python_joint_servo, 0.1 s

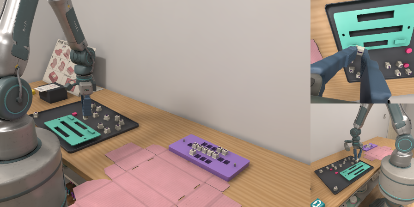R joints -30 22 133 2 25 44, 362 198 861, -1 1 -100, 27 96 1, 15. Torso joints 145. Base. Camera -66 -869 1371, 55 74 -38, 81 -59 2
arm.servo_j([-0.529, 0.385, 2.315, 0.035, 0.441, 0.772])
arm.gripper.move(0.015)
torso.move(0.145)
base.move(0.000, 0.000, 0.000)

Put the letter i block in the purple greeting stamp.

arm.servo_j([-0.367, 0.397, 2.297, 0.007, 0.446, 0.774])
arm.gripper.move(0.000)
